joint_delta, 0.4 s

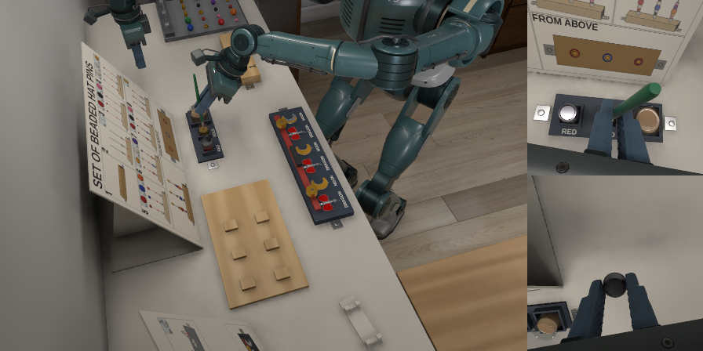R joints 109 46 -104 60 -79 95 -143, 565 -390 118, 1 0 -100, -41 -91 0, 24. L joints 102 -2 -99 72 -100 56 -135, 564 -155 101, 49 -36 -80, -59 -81 0, 7. Torso joints 248. Base. Camera 1025 534 843, -43 -45 -78, -70 72 -3

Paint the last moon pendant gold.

R500500500500500500500494 L505499505495508506494493 B500500500
